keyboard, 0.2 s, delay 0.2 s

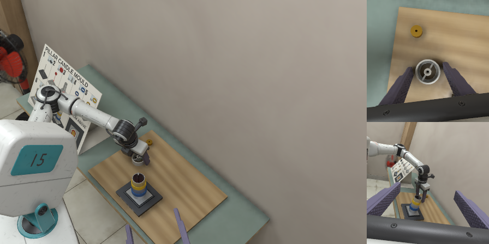R -23 962 503, -25 10 96, 93 -24 27, 128. L -104 1259 947, 16 95 26, 86 0 -51, 72. Camera 1291, 5 74 68, 100 -6 0

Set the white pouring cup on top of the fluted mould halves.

L> r1 x23
